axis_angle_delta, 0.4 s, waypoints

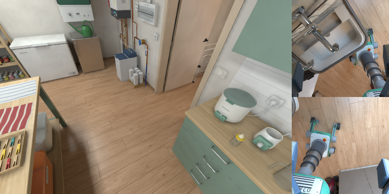R 439 -179 1091, 0 0 -100, 0 -100 0, 116. L 580 222 1117, 0 0 -100, 0 -100 0, 116. Base. Camera -2527 -1221 1625, 10 73 -67, 99 -9 4

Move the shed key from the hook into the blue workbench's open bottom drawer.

right position: 0.5 0.8 -0.7; rotation: 0.75 -0.18 0.63 2.4
